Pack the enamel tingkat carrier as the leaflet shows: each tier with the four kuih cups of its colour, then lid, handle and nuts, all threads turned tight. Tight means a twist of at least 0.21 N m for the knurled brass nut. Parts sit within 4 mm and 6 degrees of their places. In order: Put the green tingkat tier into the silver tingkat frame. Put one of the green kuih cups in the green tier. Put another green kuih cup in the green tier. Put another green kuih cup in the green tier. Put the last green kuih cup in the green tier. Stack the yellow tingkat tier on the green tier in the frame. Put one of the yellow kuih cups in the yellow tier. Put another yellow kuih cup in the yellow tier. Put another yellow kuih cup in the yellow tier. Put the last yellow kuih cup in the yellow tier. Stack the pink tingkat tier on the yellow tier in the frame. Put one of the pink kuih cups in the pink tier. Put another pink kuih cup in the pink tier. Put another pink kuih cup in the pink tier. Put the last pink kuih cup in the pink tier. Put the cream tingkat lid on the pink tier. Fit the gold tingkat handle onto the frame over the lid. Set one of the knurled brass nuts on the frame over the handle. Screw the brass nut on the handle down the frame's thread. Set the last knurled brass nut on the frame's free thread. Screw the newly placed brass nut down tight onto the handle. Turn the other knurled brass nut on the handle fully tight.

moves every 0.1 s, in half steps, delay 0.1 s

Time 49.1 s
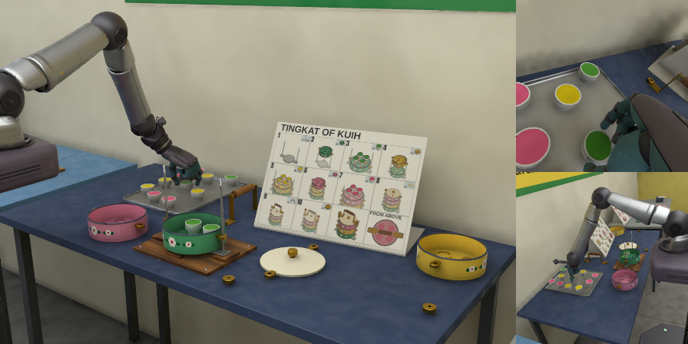C517 R443655726503598521599500487031t515515624i515579625m506543574r490540566l478539560e403532666

hold
hold
Rt500505500i500495500
hold
Ri500495500
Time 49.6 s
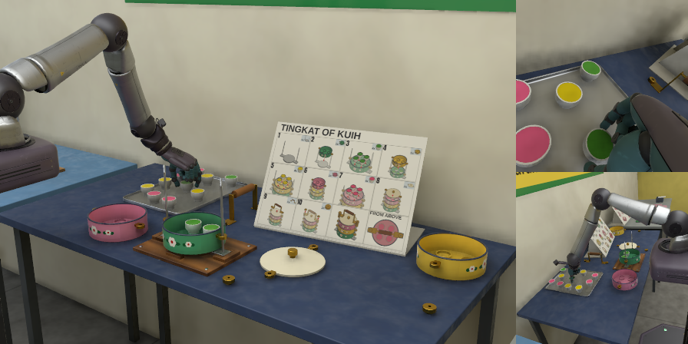C517 R442656726503598521599500488028t515517624i515577625m506543574r490540566l478539560e403533666

Rt500504500i500496500
Ri500496500
Rt500501500i501499500
Rt500505499i501494499m500500499r500500499l501500499
Rt501510498i502490498m500500497r500500497l501500497
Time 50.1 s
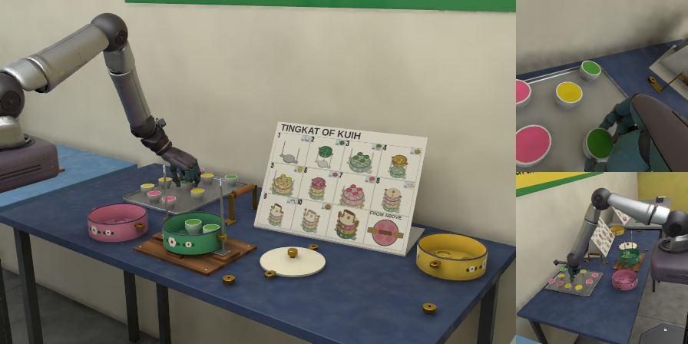C517 R442656726503598521599500488024t515519624i515574625m506543574r490540566l478539560e403533666

R501490497i501490498
R501472497t501511498i501489498m500500497r500500497l501500497
R500442493m500500497r500500497
R501406486500496500500m500500497r500500497l500500498
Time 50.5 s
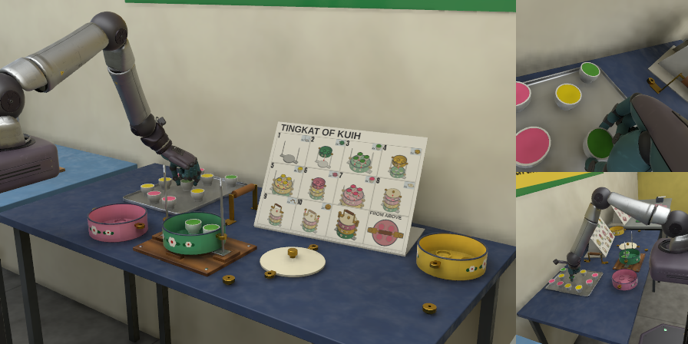C517 R442654726503598521599500488022t515521624i515573625m506544570r490540562l479539556e403532666

R502380464500484500500m500500497r500500497l500500498
R505366431500468500500
R509374394500452500500m500500497r500501497l500501498
R514394363500438500500
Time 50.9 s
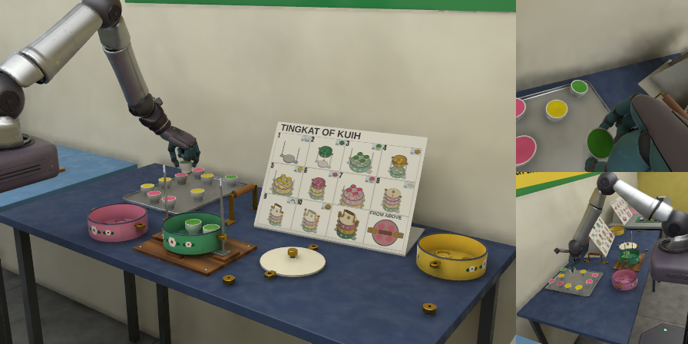C517 R443635719501598521600500498022t515521624i515573625m506544567r490540559l479540554e402517657

R510418347500430500500m500500497l500501498
R508438346498430501500
R504448351499432503500m500501498r499501499l500501499
R504452362499436503500
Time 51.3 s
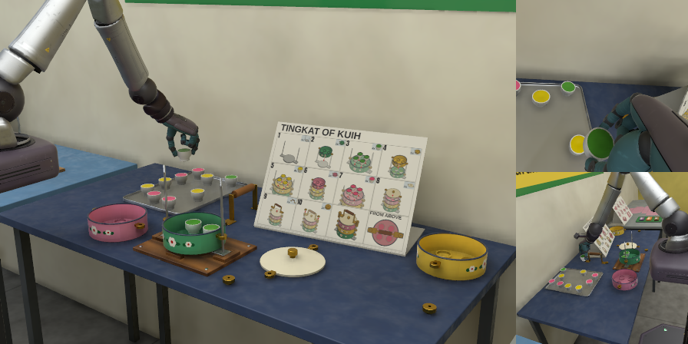C517 R445621696494598520594499535022t515521624i515573625m506544563r490541557l478541552e402499634

R504454371499440503500
R506454378500442500500r500502499
R507454377500442500500
R510452373500440500500e491512321
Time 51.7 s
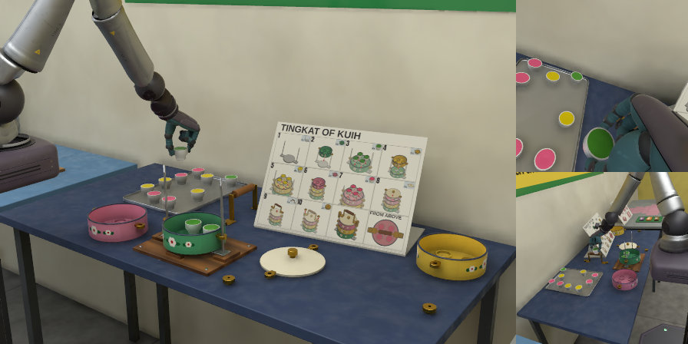C517 R445614675487598515577500564023t515521624i515573625m506545563r490542556l478542551e406494605

R512448365501434502500e475516335
R514440352503428501500e460514356
R512436341503422501500
R512434334503420501500
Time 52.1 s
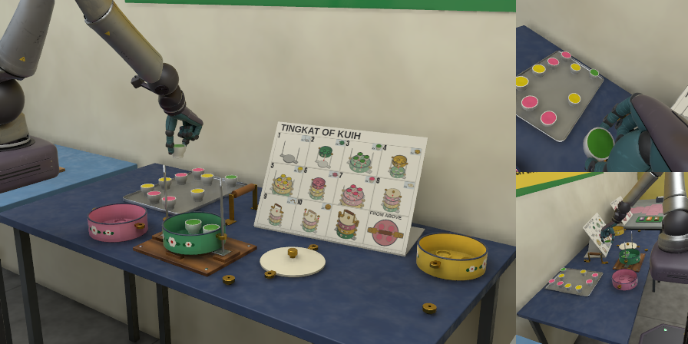C517 R446606653482598509548501588023t515521624i515573625m506545563r490543556l478542551e403495578

R512450334503420501500
R512478338501424502500
R510520361501434502500
R507566395501450502500
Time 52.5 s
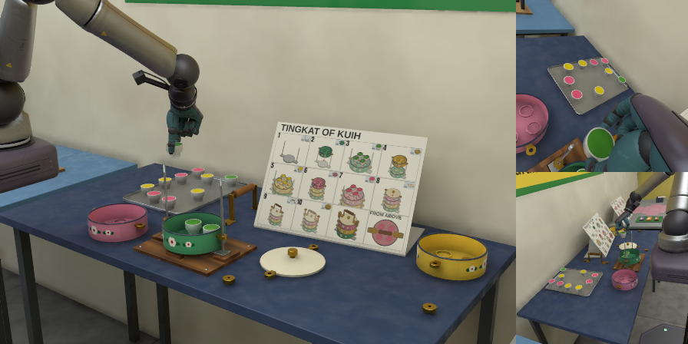C517 R448599626480598501506500600023t515521624i515573625m506545563r490543556l478542551e397499562

R506600436501468502500
R504618467501482502500
R503622489
R499622498
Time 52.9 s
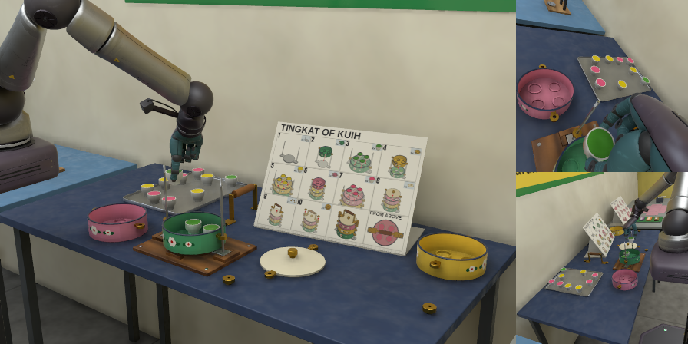C517 R449615614479598498488500599023t515521624i515573625m506545563r490543556l478542551e404510555

R498620501
R498618501
R498608501
R498588501
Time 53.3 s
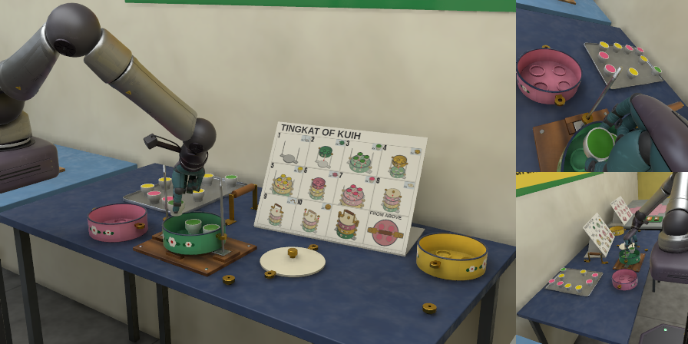C517 R449634614479598498487500599023t515521624i515573625m506545563r490543556l478542551e413522553

R498560501
hold
R497512499t502511498
hold
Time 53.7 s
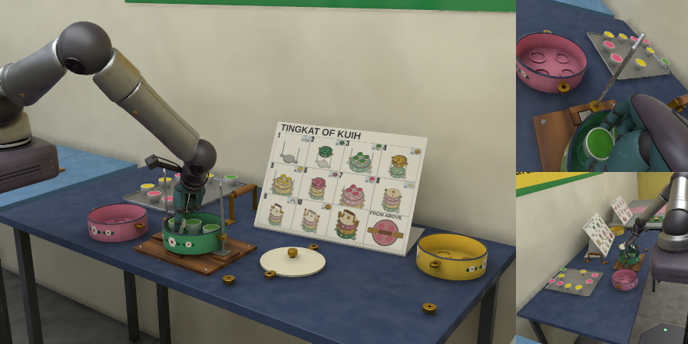C517 R449644615479598498487500599023t515521624i515573625m506545563r490543556l478542551e418531553

hold
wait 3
R497498502
hold
hold
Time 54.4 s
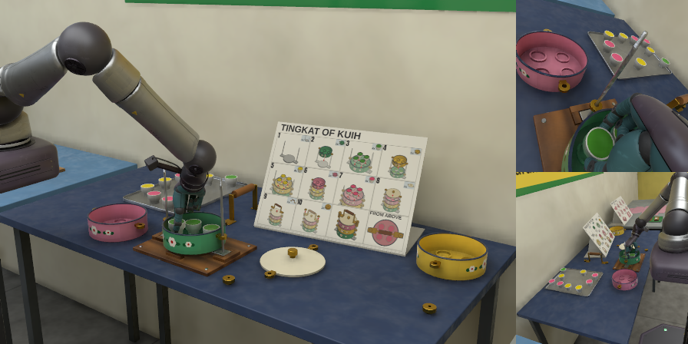C517 R449645614479598498487500599023t516521624i515573625m506545563r490543556l478542551e418531552

hold
R498510501
R498522501
R498530501
R500530500
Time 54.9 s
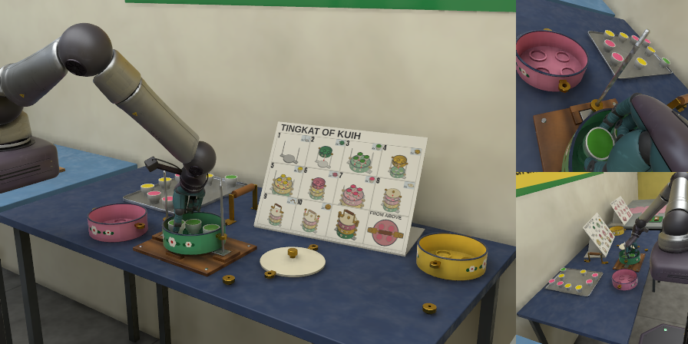C517 R449646615479598498487500599023t516521624i515573625m506545563r490543556l478542551e419532553

R498520501
hold
hold
hold
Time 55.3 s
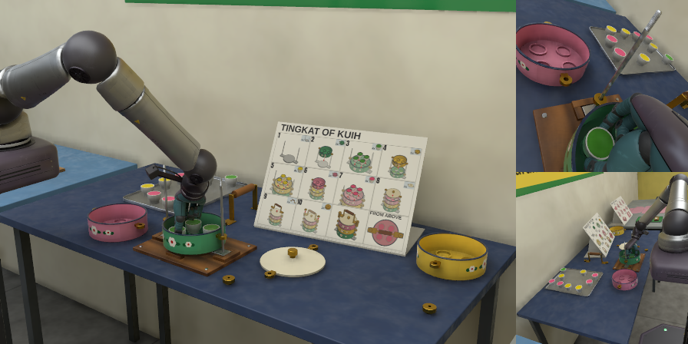C517 R449650614479598498487500599023t516521624i515573625m506545563r490543556l478542551e420535553

R497500499t500505499i500495499
R497498499t500501500i500500501
R497490499t500498500i500502500
R498476501t500496500i500504500
R498452501t500496500
R498430501t500497500m500500501r500499501l500500501
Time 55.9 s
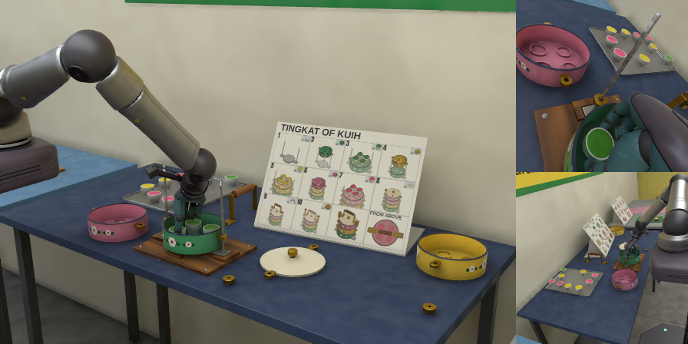C517 R449649614479598498487500599027t516518624i515575625m506545563r490543556l478542551e419534552

R497418499i500502500m500499506r500498504l501498503
R497416499t499498500m500498507l501498505
R498428501m500499507r500499506l500499504
R498446501m500500506r500499505
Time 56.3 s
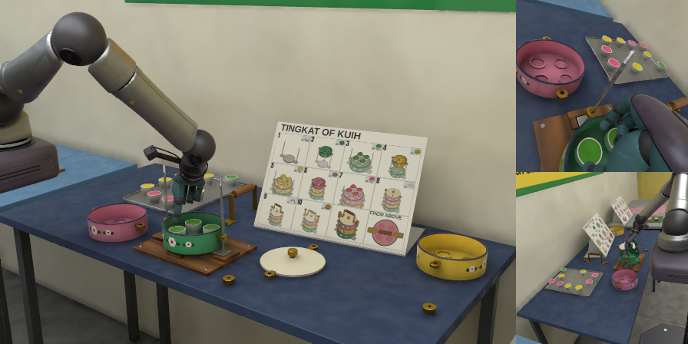C517 R449637614480598498487500599030t516515624i515578625m506543568r490541559l479540554e415525553

R498468501r500500504l500500502
Rr500500502
Rr500500502l500500502
hold
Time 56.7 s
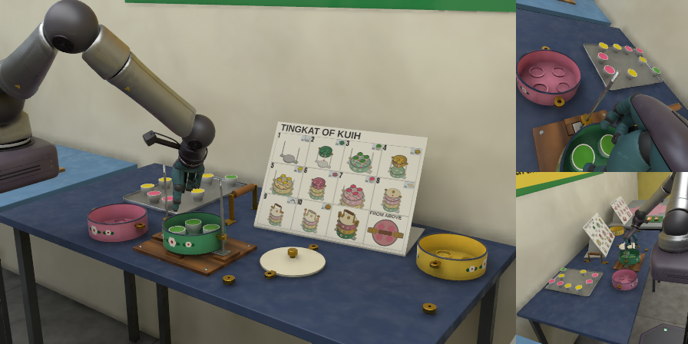C517 R449630615480598497487500599031t515514624i515579625m506543574r490540564l478540557e412521553

Rl501500501
hold
R497496499l501499501
R497482499e501484497
R497464499e501466497
R498446501e499448498
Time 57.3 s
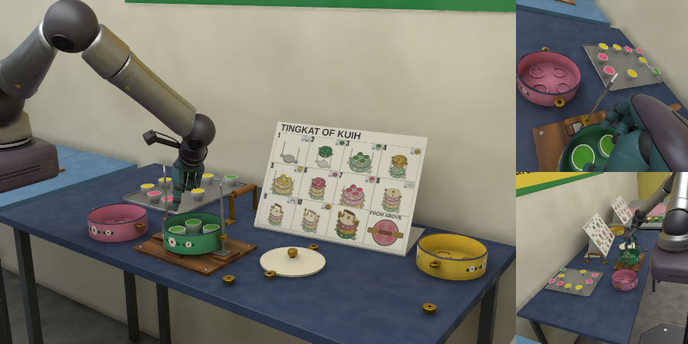C517 R449629614479598498487500599032t515514624i515579625m506543574r490540566l479539559e412520553

R498434501e496440500
R498434501e496440500
R497438499e496440500
R498446501e500448500
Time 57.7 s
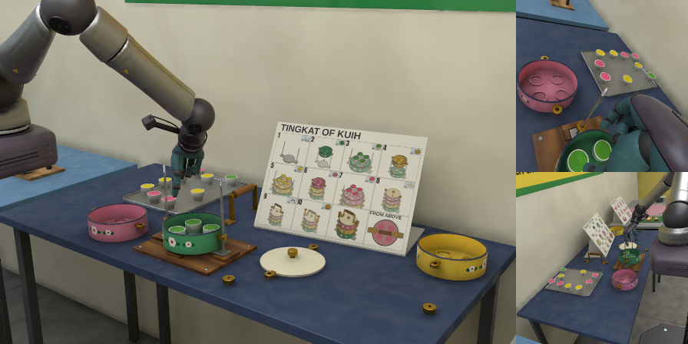C517 R449620614480598497487500599032t515514624i515579625m506543574r490540566l479539560e412511553

R498460501e506456499
hold
hold
hold
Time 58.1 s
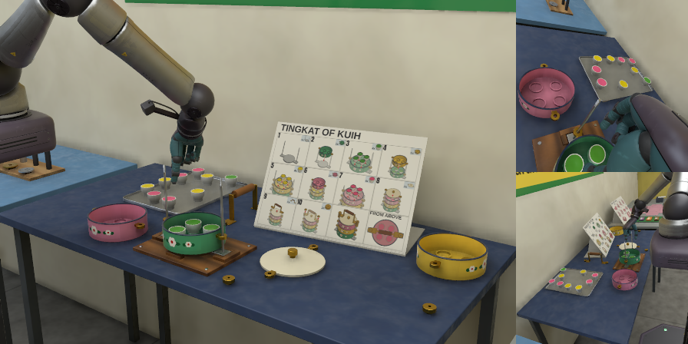C517 R449613615479598498487500599032t515514624i515579625m506543574r490540566l479539560e412504553

hold
R498488508499502498500
R502482522501504497500
R510488555501506495500
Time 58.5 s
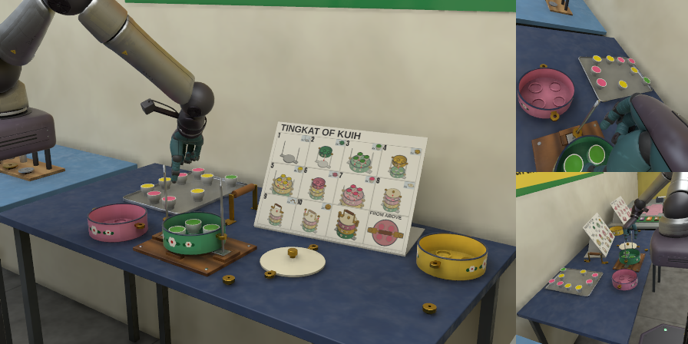C517 R449612615480598497488500599032t515514624i515579625m506543574r490540566l479539560e412503553

R516504588504510491500
R525518623505514485500
R528528647506518483500
R530530659506520483500
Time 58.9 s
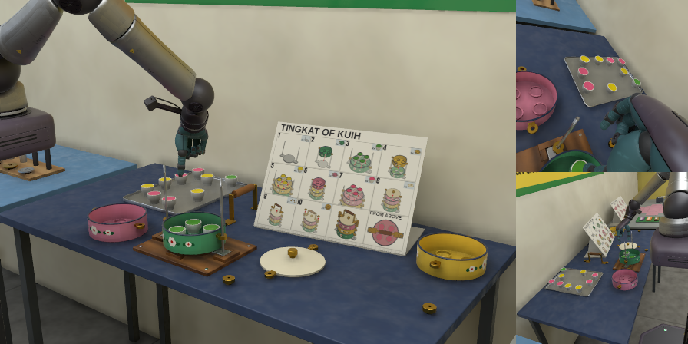C517 R452613629485599500493499600032t515514624i515579625m506543574r490540566l479539560e416503557

R531532664506522480500
R531532664506522480500
R531534664505522478500
R531534664504520479500
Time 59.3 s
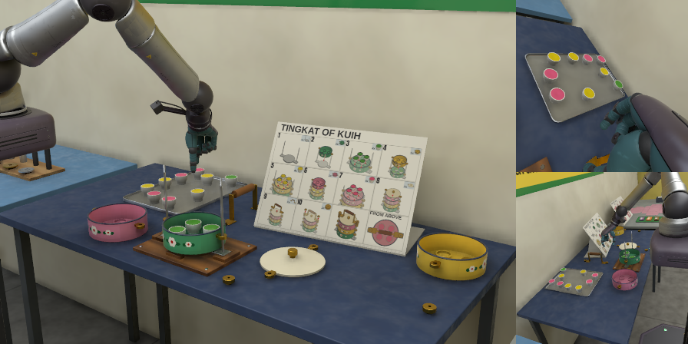C517 R458618656495600504505496600032t515514624i515579625m506543574r490540566l479539560e425507570

R532532665504520479500
R532532665504522479500
R532532665504522479500
R532534665503522477500
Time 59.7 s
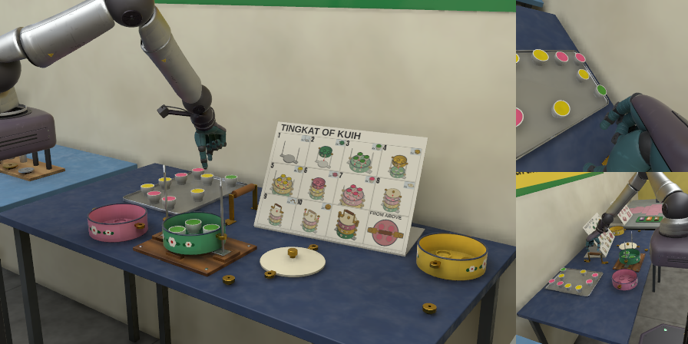C517 R464624683506600506515493599032t515514624i515579625m506543574r490540566l479539560e433512592

R532534665503520477500
R532532665501520478500
R532534665501520478500
R532538663501522478500
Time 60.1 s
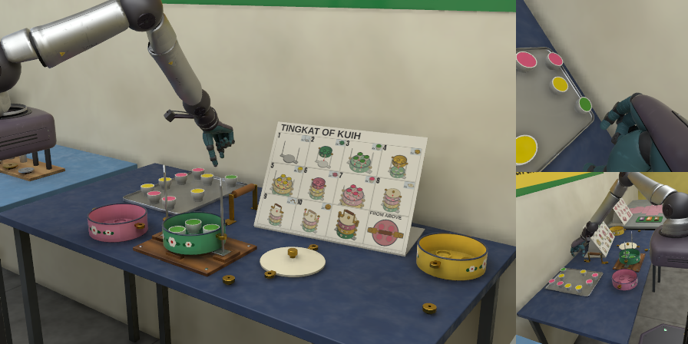C517 R470630709517598505526490596032t515514624i515579625m506543574r490540566l479539560e433516620

R530544655499520479500
R525560630500516481500
R517572597500512484500
R509574558
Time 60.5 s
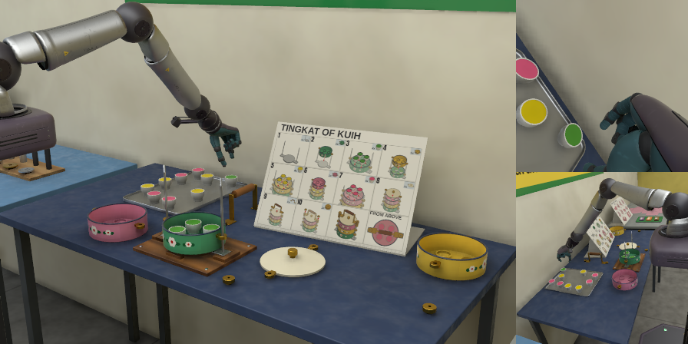C517 R475639733527596502535488593032t515514624i515579625m506543574r490540566l479539560e422526651

R505562527
R503538510
hold
hold
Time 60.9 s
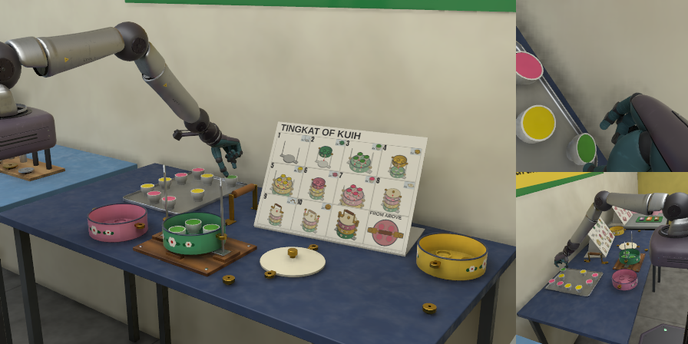C517 R476648739530595502536487592032t515514624i515579625m506543574r490540566l479539560e417538661

R499502498
hold
hold
hold
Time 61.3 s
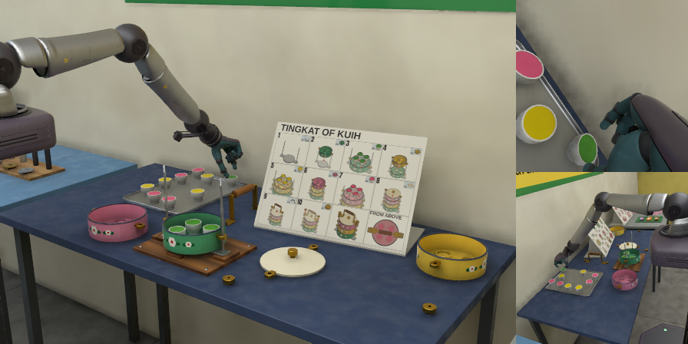C517 R476649739531595502536487592032t515514624i515579625m506543574r490540566l479539560e417539661

hold
R500498496
R501498495
hold
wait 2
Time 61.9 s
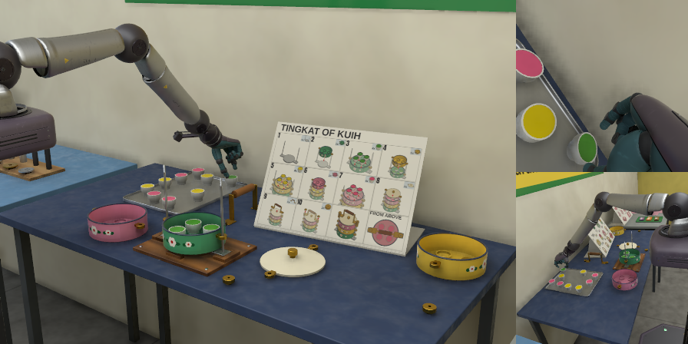C517 R477649738531595502536487592032t515514624i515579625m506543574r490540566l479539560e417539660

hold
R499510498
R499524498
R497536499
R500536500
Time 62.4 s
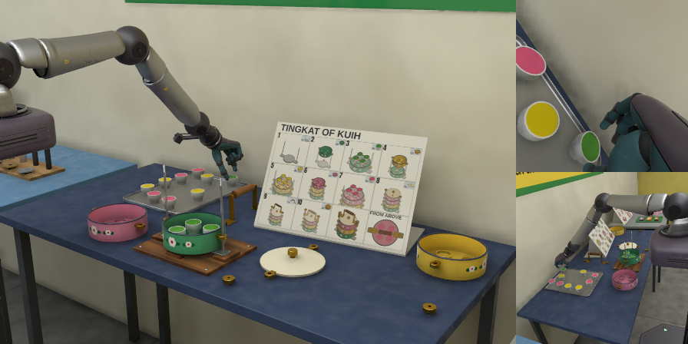C517 R477651738531595502536487592032t515514624i515579625m506543574r490540566l479539560e417541660

R499526498
hold
hold
hold
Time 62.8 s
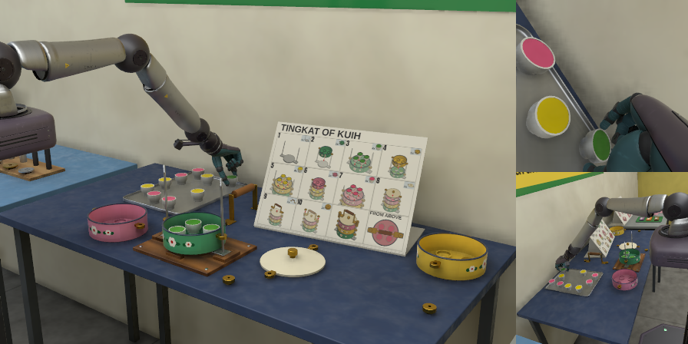C517 R477655739531595502536487592032t515514624i515579625m506543574r490540566l479539560e417546661

Rt500505500i500495500
hold
Rt500505500i500496500
Rt500504500i500496500
Rt500499500i500496500
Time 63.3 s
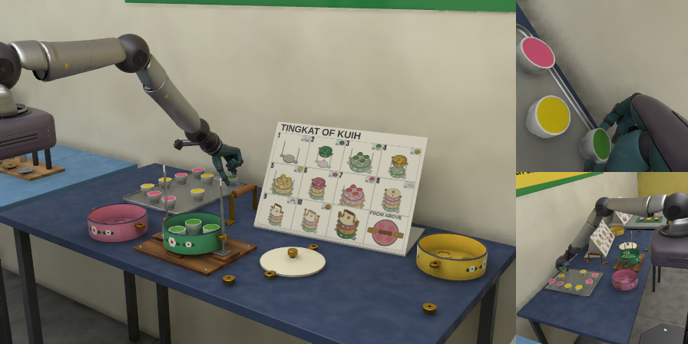C517 R477655739531595502536487592025t515518624i515574625m506543574r490540566l479539560e417546661

Rt500502500i501498500
Rt500507499i501494499m500500499r500500498l500501498
Rt501512498i501491498m500500497r500500497l500500497
R499496498i501491498r500500497l501500497
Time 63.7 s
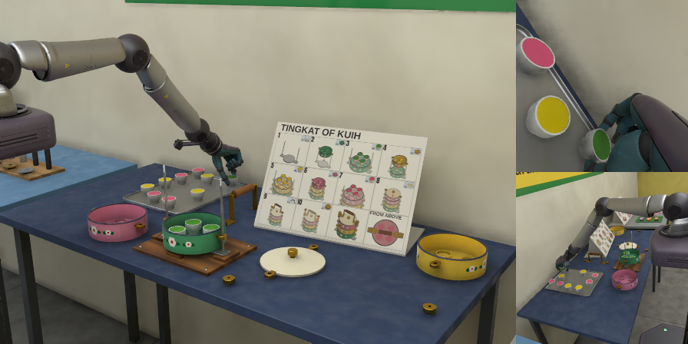C517 R477655739531595502536487592024t515519624i516573625m506543574r490540565l479539559e417546661

R499482498t501512498i501489498m500500497r500500497l501501498
R498464497m500500497r500500497l501501498
R498432489502502499500m500500497r500500497l500500498
R496408474500506500500m500500497r500500497l500500498
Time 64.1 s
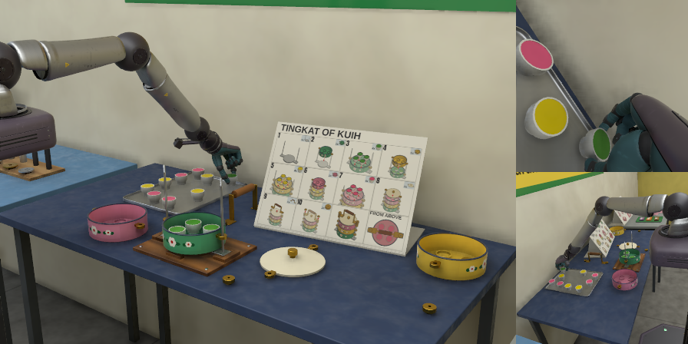C517 R476653739531595502536487592023t516520624i515572625m506543569r490540561l479540555e417544661

R493400439500514500500e501380474
R488412398500522500500m500500497r500501497l500501498e504372456
R482438361500530500500e510384443
R481458341500536500500e508400439
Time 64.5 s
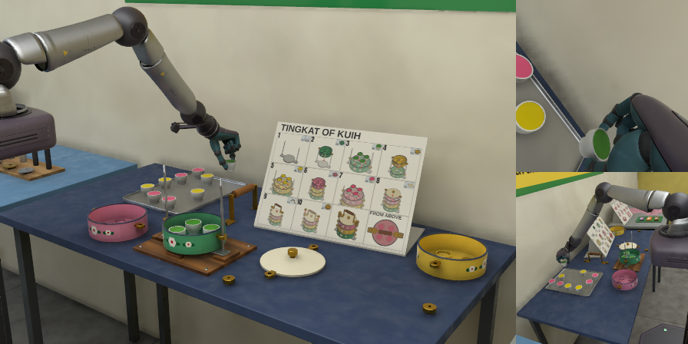C517 R476639731531595500542486590023t516520624i515572625m506543566r490540558l479540553e418526657

R479472333498538501500m500501498r499501499l500501499
R478478331498538501500
R477480330498538501500
R479480329498538501500m500501499r500502499
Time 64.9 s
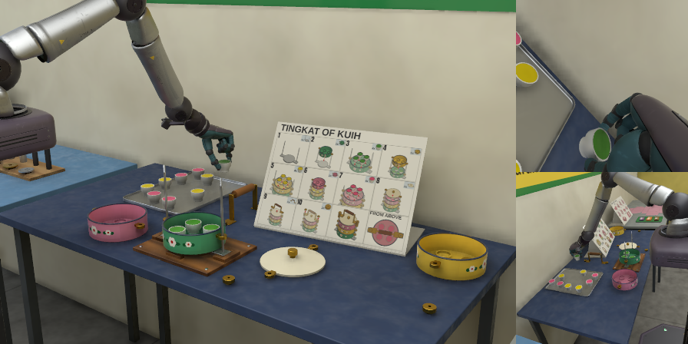C517 R473633705531595494559486580023t516520624i515572625m506544563r490541557l478542551e419511646

R479480329498540501500e504448437
R480480330500540500500e505452434
R478480331500540500500e505458434
R478480331500538500500
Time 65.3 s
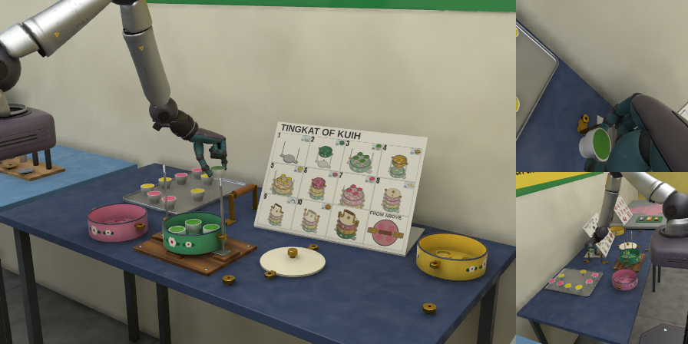C517 R469630678528595488575486565023t516520624i515572625m506545562r490543556l478542551e420502635

R478480331498538501500
R480480330498538501500
R480480330498538501500
R480480330498538501500e496472428
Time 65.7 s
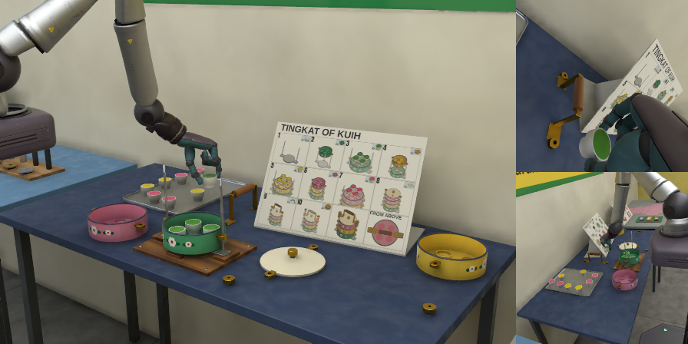C517 R466627650525595482587486548024t516520624i515572625m506545562r490543556l478542551e420495624

R479482333500538500500e498478427
R479492337500538500500e504488425
R481522355500534500500e524518434
R485554378498528501500e544552445
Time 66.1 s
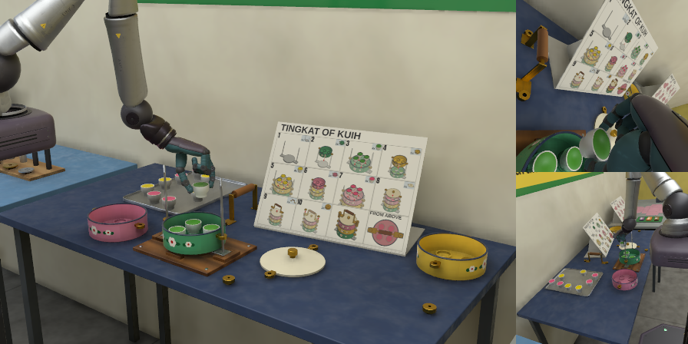C517 R463624623521595477595486528024t516520624i515572625m506545562r490543556l478542551e420491612

R489586416498518501500
R493598450499512498500
R494590478
R497568490
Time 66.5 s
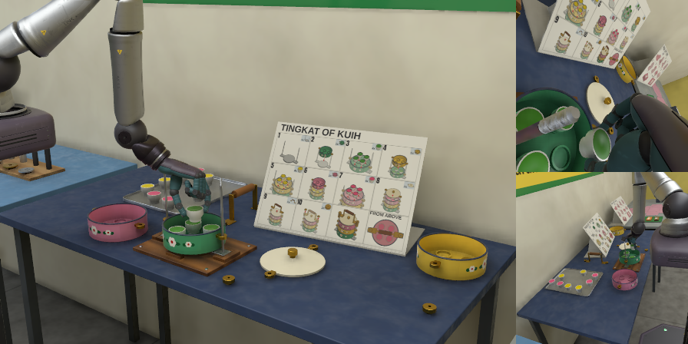C517 R461635606517595475598487516024t516520624i515572625m506545562r490543556l478542551e428501605

R498540497500500500500
hold
hold
hold
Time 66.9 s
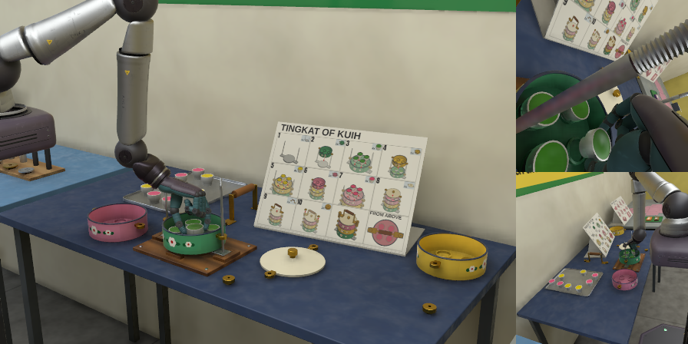C517 R461644605517595474598486515024t516520624i515572625m506545562r490543556l478542551e433511605

hold
hold
R497498499
R496498500
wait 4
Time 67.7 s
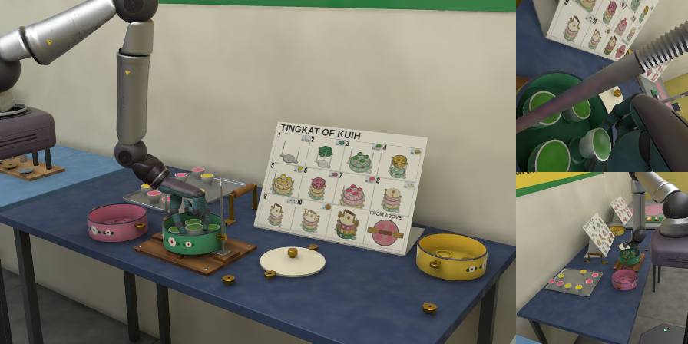C517 R460644605517595474598486515024t516520624i515572625m506545562r490543556l478542551e433511605

R497510499
R497522499
R497530499
R499528498
R499518498
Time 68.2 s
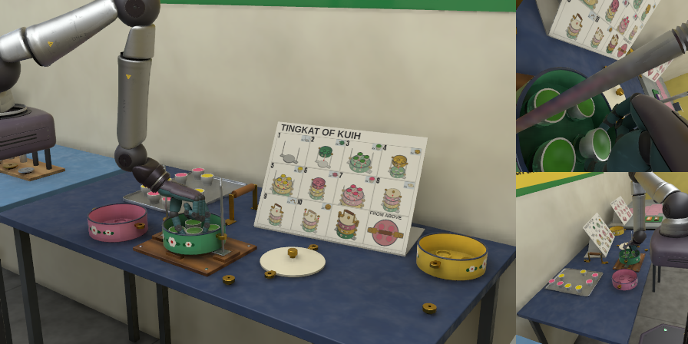C517 R460647605517595474598487515024t516520624i515572625m506545562r490543556l478542551e435514605

hold
hold
hold
Rt500506499i500495499
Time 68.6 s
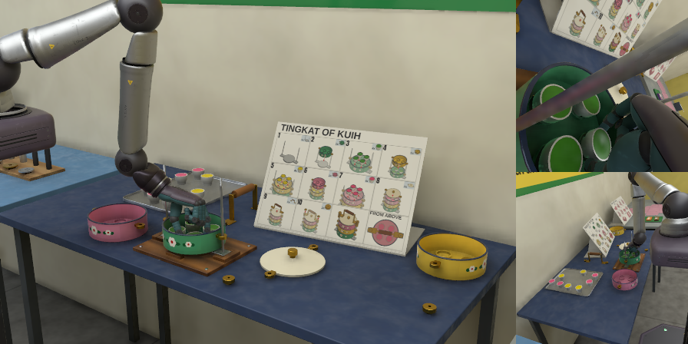C517 R460650605517595474598486515024t516520624i515573625m506545562r490543556l478542551e435517605

R497498499t500499500i500499500
R497486499t500498500i500502500
R497468499t500496500i500504500e488470491
R499438498t500496500i500504500
R499412498t500497500i500503500m500499502r500499501l500499501
R499388498i500502500m500499506r500499502l500500503
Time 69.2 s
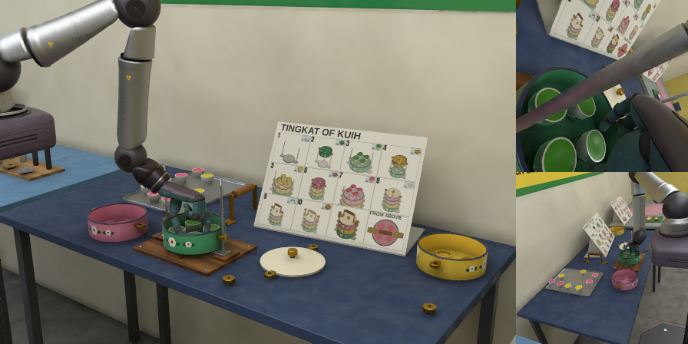C517 R460646605517595474598486515030t515516624i515577625m506545562r490543556l478542551e434512605

R498376501r500498506l500499504
R497368499i500501500m500500506r500499504
R497366499m500500506r500499506l501498504e394372498
R497370499r500499505e389382497
